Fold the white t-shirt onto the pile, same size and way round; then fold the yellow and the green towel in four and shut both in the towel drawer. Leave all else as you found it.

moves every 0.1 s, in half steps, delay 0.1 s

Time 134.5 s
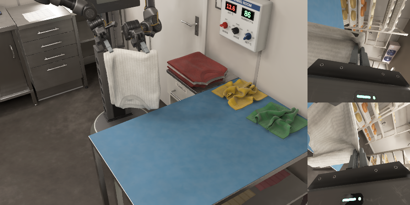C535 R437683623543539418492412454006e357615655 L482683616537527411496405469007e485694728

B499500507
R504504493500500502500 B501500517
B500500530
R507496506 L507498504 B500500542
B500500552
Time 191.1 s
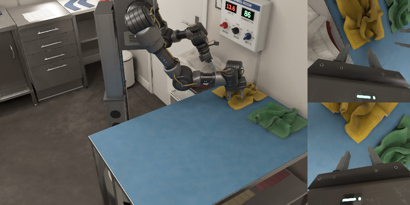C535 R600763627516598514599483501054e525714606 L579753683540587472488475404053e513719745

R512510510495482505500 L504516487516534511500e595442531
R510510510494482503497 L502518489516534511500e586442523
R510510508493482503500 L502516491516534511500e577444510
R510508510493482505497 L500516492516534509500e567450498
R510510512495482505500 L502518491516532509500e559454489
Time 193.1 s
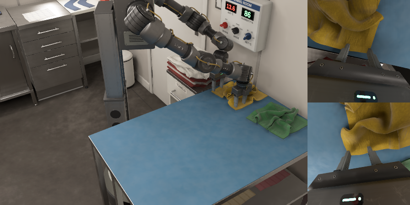C535 R608781635500600500586500551051e548693607 L584782680499600500416499445053e553689727

hold
R500500498 L500500500
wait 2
R500506500 L500502500
R500512500 L500504500
R500510500 L500506500
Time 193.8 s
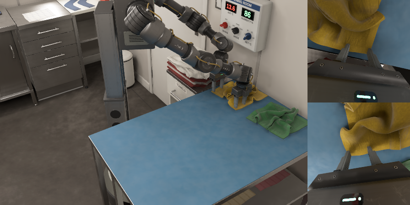C535 R608783635500600500586500550051e549693608 L584783680500600500416500445053e552690726

R500508500 L500506500
R500506500 L500506500
R500506500 L500504500500500500497
R500506500 L500506500
hold
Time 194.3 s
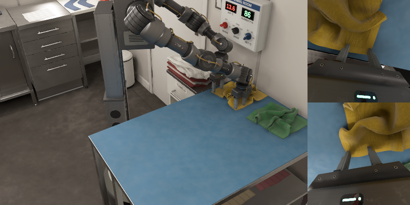C535 R608784635500600500586500550051e549692610 L584784680500600500416500445050e552690726

hold
R500506500498500500493 L500506500500500500493
hold
hold
hold
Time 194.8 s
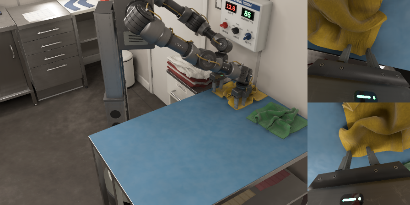C535 R609784635500600500586500550044e549691610 L584784680500600500416500445044e552690726

R498506500500500500493 L500506500500500500492
hold
L500504500
hold
R498506498500500502493 L500506500500500502494
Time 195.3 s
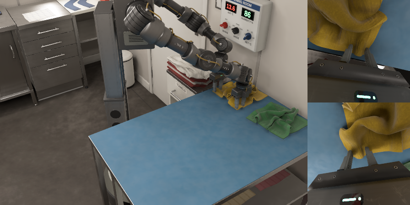C535 R609784635501600500586500550038e549692610 L584784680501600500416500445037e552690726

hold
hold
hold
R498508500500500500493 L498504500500500500492
hold
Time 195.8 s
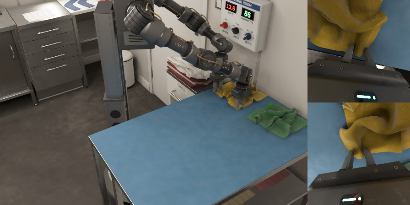C535 R609784635500600500586500550025e549691610 L584784680500600500416500445025e552690726

R498506498 L500506500
hold
R498506498500500502493 L500506500500500502494
hold
hold
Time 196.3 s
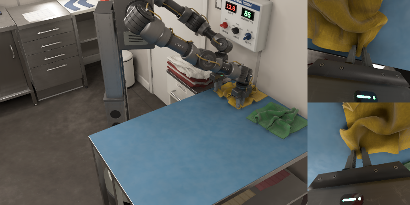C535 R609784635500600500586500550018e549691610 L584784680500600500417500445018e552690725

hold
R498508500500500500493 L500506500500500500493
hold
R498506500
hold
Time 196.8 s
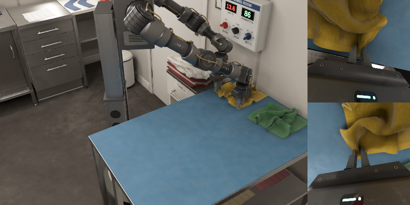C535 R609784635501600500587499550013e549692610 L584784680500600500417501445014e552690725

R498506498500500502494 L500506500498502500493
hold
hold
hold
L498506500500500502494
R498508500
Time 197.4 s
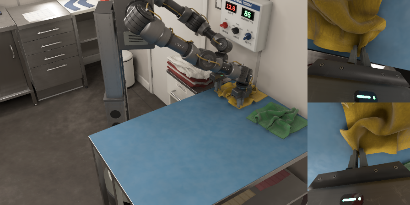C535 R609784635500600500587500550007e549691610 L584784680500600500416500446010e552690726

hold
R498506500
hold
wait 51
Re491510498
Re479526496
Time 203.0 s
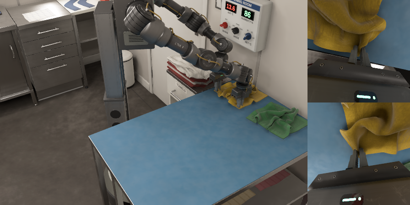C535 R609784635500600500587500550007e550691610 L584784680500600500416500446010e552690726

R498506500500500500500e469536500
Re468536504
R498506500e469532510
Re472526515 L500508500500500500500
Re475520519
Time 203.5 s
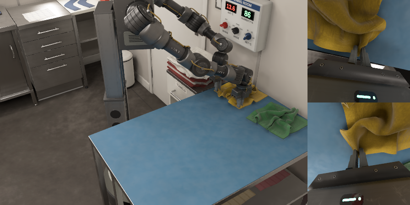C535 R609784635500600500587500550007e542700611 L584784680500600500416500446010e552690726

R498502500e479516518 L498504500
R498494498500500498500e479520508 L498494500502502500500
R500482498500502498500e477522498 L496484499502504498500
R497474496502502498500e478522494 L495476497502506498500
R495472495501502496500 L494472499502506498500
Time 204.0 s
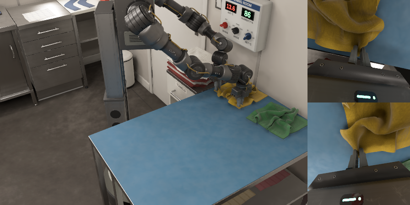C535 R609781635501600501587498549006e536705613 L584781680501600501415502448010e552690728

R493474495501502496500 L496470499504506497500
R495472493502502498500 L495472497504506497500
R495472493502502498500 L495472495502506498500
R495472493501504496500 L495472497501506496500e512482508
R492470491503506495500 L495470497503508493500e518474507
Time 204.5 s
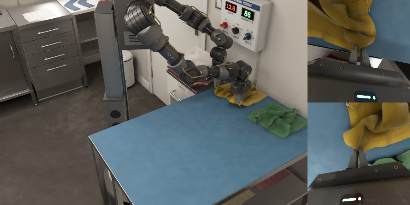C535 R607774633505600502588495547006e530710611 L582774679505600502412505452010e554687730

R490468488503508493500 L495468497503508493500e519470505
R487470484502508491500 L493468495503508493500e519470503
R486470482502510491500 L493468493503510493500e520466500
R486468478502510491500 L493468493504510491500e520464498
R485466474503510493500 L495466493504510491500e519462494
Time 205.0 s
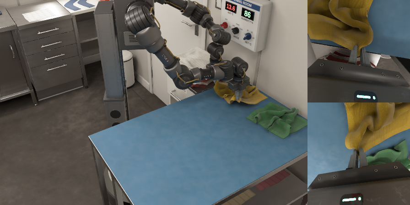C535 R604765629513599504591487540006e522716609 L581765678512599505409513460010e560678730

R483466473503510493500 L495466493503510493500e519460492
R480466471502510491500 L493466493503510493500e519460490
R478468470502508491500 L492466491502508491500e520456488
R478468470502508491500 L494466491502508491500e519454484
R478466468502510491500 L494466491505510493500e517454481
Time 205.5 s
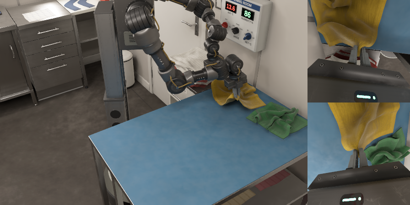C535 R599756621520598505592479532006e513721607 L579756676521598506408521468010e565667728

R478466468504510491500 L495466493505510493500e514454479
R478468468505510493500 L494466491502510491500e514450479
R478468468503510493500 L496466491502510491500e514448477
R480468469502510491500 L497468493503510493500e511448473
R480470469502508491500 L499470492503510493500e509448474
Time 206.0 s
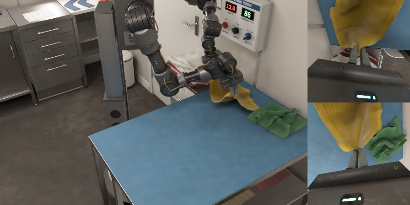C535 R593748614527596506593472523006e507723606 L578748674528596507407528477010e568657723

R480472469500510492500 L499470492502510491500e507448474
R480472469500510492500 L500470490502510491500e505452475
R480472469500510492500 L500472488500510492500e503454475
R482472469500510492500 L502472487500510492500
R482474467500512492500 L502472487500510492500
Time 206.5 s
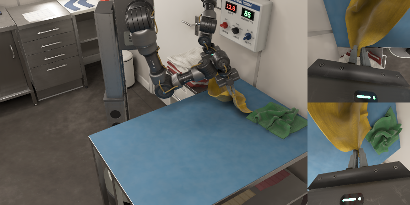C535 R588740605536593505592464515006e500725606 L578741671535593505408535486010e569644716

R482472467500512492500 L503472485500510490500
R480472467500510490500 L503474483500512490500
R479474465500510490500 L505474483500512492500e497476482
R479474465500512492500e482504491 L505474483500510492500e497464474
R480474467500512492500e478494490 L506474480500510492500e494458469
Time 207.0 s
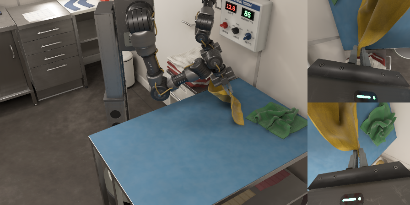C535 R582733596544590501590456504006e495728604 L579733667544590501410544496010e569636711

R481474465500510492500 L506472478500510490500
R479478463500510492500 L505478481500510490500
R479474465500510490500 L506476480500510492500
R479476465500512490500 L511476482500512492500
R479476465500512492500 L510476480500512492500
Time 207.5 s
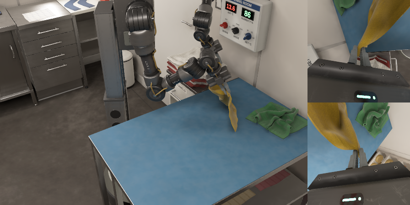C535 R577726586552586497585448496006e490727603 L581726661551586497414551504010e568629706

R482480467501510494500 L507478482500510492500
R488488482499504496500 L504488489
hold
R500500500
L500500502
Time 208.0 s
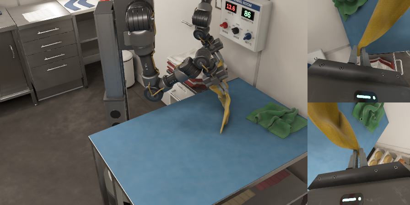C535 R574723582554584495584446492006e489728603 L582724659554584495416554508010e568627705

R500500500500502500500
hold
hold
hold
hold
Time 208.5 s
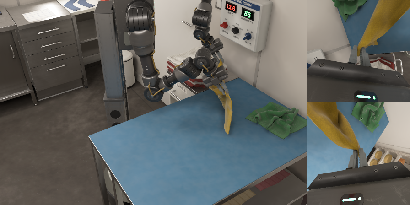C535 R574723582554584494584446492006e488728603 L582723659554584495416554508010e568627705

hold
hold
hold
hold
hold
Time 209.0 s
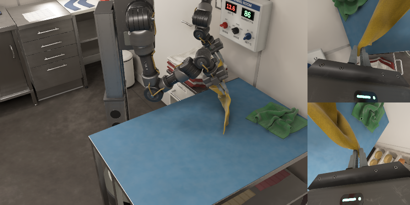C535 R574723582554584494584446492006e488728603 L582724659554584495416554508010e568627705

hold
hold
hold
hold
hold
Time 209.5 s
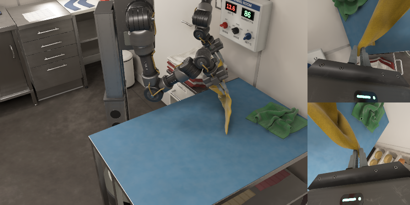C535 R574723582554584494584446492006e488728603 L582724659554584495416554508010e568627705

hold
hold
hold
hold
hold
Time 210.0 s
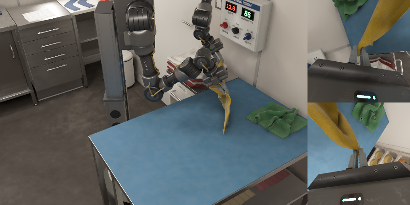C535 R574723582554584494584446492006e488728603 L582724659554584495416554508010e568627705

hold
hold
hold
hold
hold
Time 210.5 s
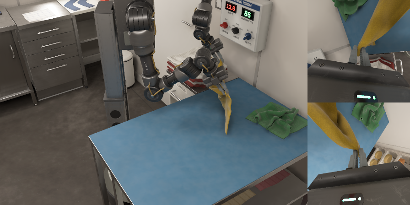C535 R574723582554584494584446492006e488728603 L582724659554584495416554508010e568627705

hold
hold
hold
hold
hold
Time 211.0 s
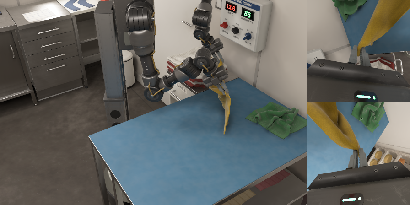C535 R574723582554584494584446492006e488728603 L582724659554584495416554508010e568627705

hold
hold
hold
hold
hold
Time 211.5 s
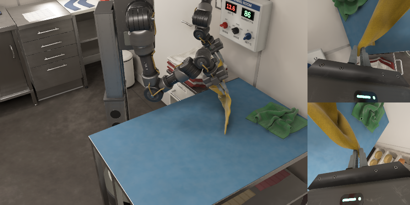C535 R574723582554584494584446492006e488728603 L582724659554584495416554508010e568627705

hold
hold
hold
hold
hold
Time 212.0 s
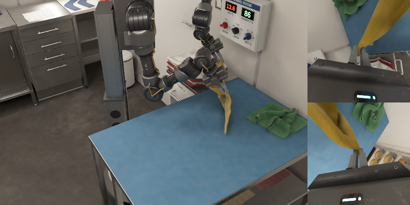C535 R574723582554584494584446492006e488728603 L582724659554584495416554508010e568627705

hold
hold
hold
hold
hold
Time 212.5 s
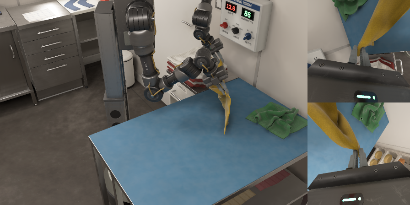C535 R574723582554584494584446492006e488728603 L582724659554584495416554508010e568627705

hold
hold
hold
hold
hold
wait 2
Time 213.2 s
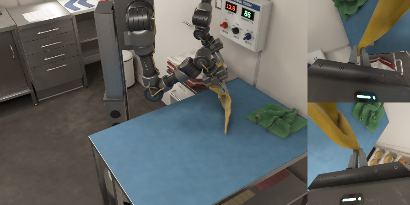C535 R574723582554584494584446492006e488728603 L582724659554584495416554508010e568627705

hold
hold
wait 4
B500500498
B500500491
R500500500 B500500481
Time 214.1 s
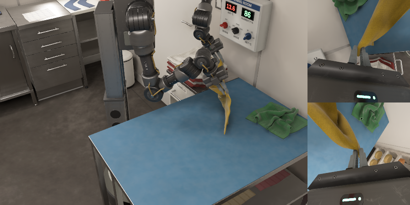C535 R574723581554584494584446491006e488728602 L582724658554584494416554509010e568627704

B500500470
R499500496 L499500496 B500500462
R497500497 B500500453
B500500446
L499498498 B500500439
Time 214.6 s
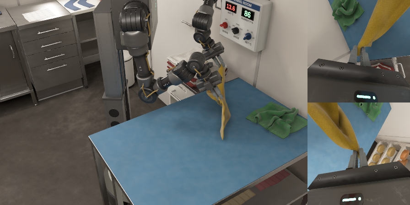C535 R564723568553584488582446482006e481728599 L581724644553584488418554518010e572627691

B500500433
R499500498 B500500429
L497500499 B500500424
R497498499 B500500421
B500500420
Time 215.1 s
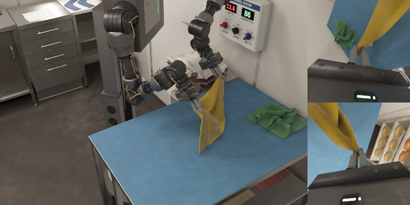C535 R532723541547584473573446459006e460728595 L570724609547584474427554541010e575627653

B500500421
B500500421
B500500424
R500500500 B500500426
B500500429
